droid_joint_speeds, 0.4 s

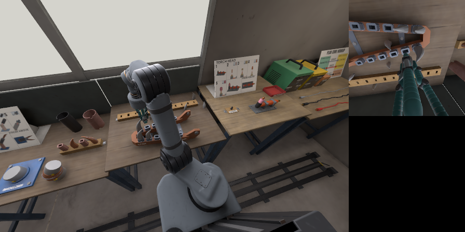R joints -37 18 19 102 -19 69 142, 516 205 151, 1 1 -100, -60 80 0, 25. Torso joints 698. Base. Camera 15 149 728, 62 -17 -76, -27 -96 0

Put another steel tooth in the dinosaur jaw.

[-0.04, 0.06, 0.14, 0.17, 0.12, -0.38, 0.10, 0.99, 0.000, 0.000, 0.000, 0.000]
